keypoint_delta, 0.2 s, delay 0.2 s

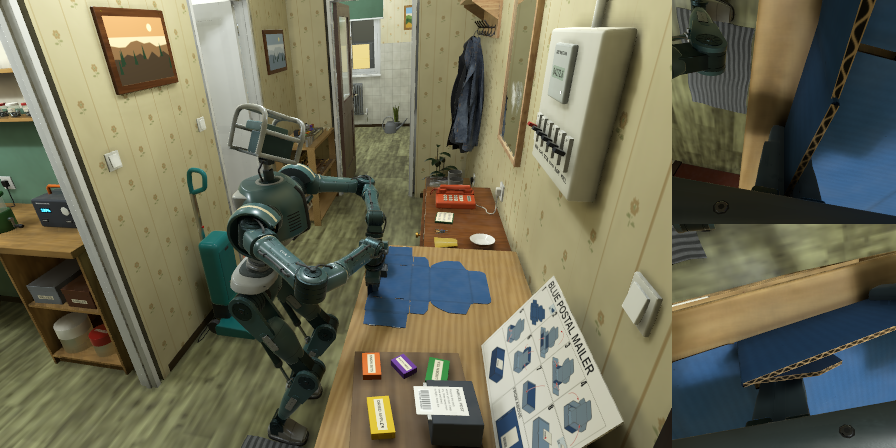R 89 829 1146, 6 96 29, 22 -29 93, 0. L 89 837 1261, -9 94 -34, 98 1 -22, 3. Base. Camera 856, -3 44 90, 100 7 0

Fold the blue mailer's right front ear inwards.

R492500507502501501503498509 L501500499495500502503500500
